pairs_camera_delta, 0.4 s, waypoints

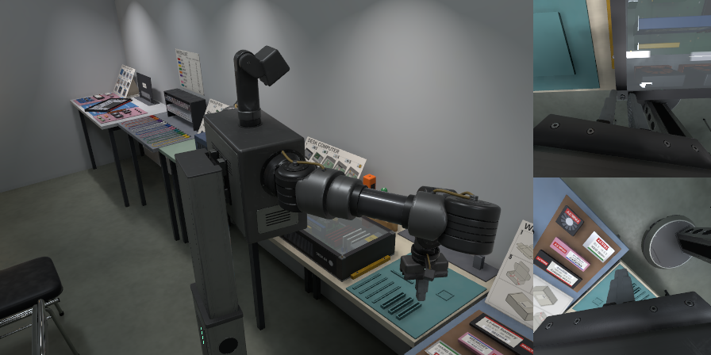R 417 319 1207, 7 90 42, -100 8 -1, 0. L 61 152 1897, 7 91 42, 32 38 -87, 20. Base. Camera 1054, -7 -91 -42

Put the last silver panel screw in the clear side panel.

R: position x=+0 y=+1 z=+0 | L: position x=+1 y=-10 z=-2 rotation rx=+0.2 ry=+0.0 rz=+0.0 | base forward=+0 left=+0 turn_left=+0.0
